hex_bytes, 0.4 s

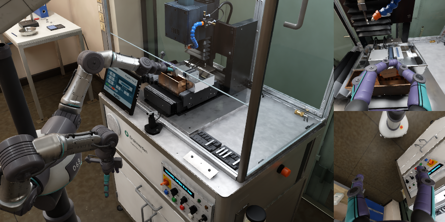R -183 706 656, 0 100 0, 11 0 99, 83, tips 0 -50 96, 8 49 97, -8 49 97. L 20 611 1259, 75 30 59, 58 15 -80, 10, tips 0 14 95, 8 7 91, -8 -22 97. Camera 849, -1 56 83, 100 2 0

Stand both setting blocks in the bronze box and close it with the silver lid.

8007FF80080080080000080080080080080080080080080069F84593278359A80DFFF800800800800800800800800800
